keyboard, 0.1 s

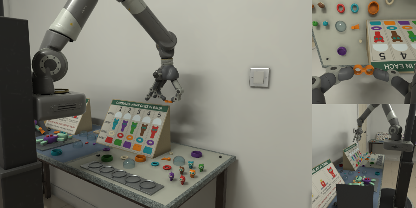R 63 166 1224, 6 99 10, -75 -2 66, 37, tips 0 -32 158, 30 115 165, 0 29 160, -30 116 164. Base. Camera 441, 0 15 99, 100 -1 0

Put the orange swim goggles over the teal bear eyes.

> a23 f5 x4
